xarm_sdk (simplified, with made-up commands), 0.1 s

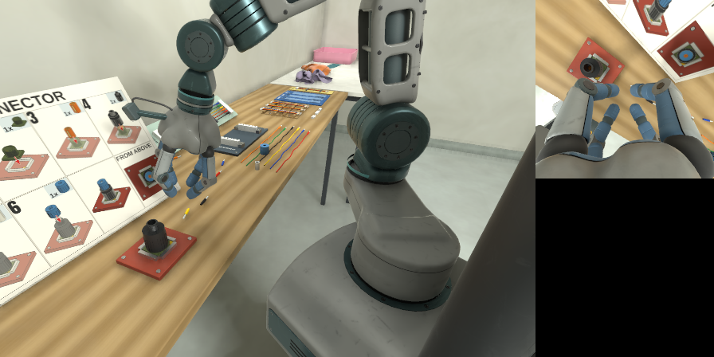R 421 181 105, 17 20 -96, 35 -93 -13, 32, tips 0 -26 157, 26 0 157, 0 26 157, -26 0 157. Base. Camera -52 361 405, 66 -56 -51, -64 -77 1
arm.set_servo_cartesian([421.4, 181.4, 105.3, -172.1, -13.1, 18.8])
arm.set_gripper_position(172)
arm.move_thumb(0.0, -25.7, 157.1)
arm.move_index(25.7, 0.0, 157.5)
arm.move_middle(0.0, 25.8, 157.2)
arm.move_ring(-26.5, 0.0, 157.2)
base.move(0.0, 0.0, 0.0)

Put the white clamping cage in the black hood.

arm.set_servo_cartesian([441.7, 130.9, 104.8, -175.1, -23.7, 30.2])
arm.set_gripper_position(159)
arm.move_thumb(0.0, -23.7, 157.1)
arm.move_index(20.7, 0.0, 156.5)
arm.move_middle(0.0, 21.8, 156.2)
arm.move_ring(-22.5, 0.0, 156.2)
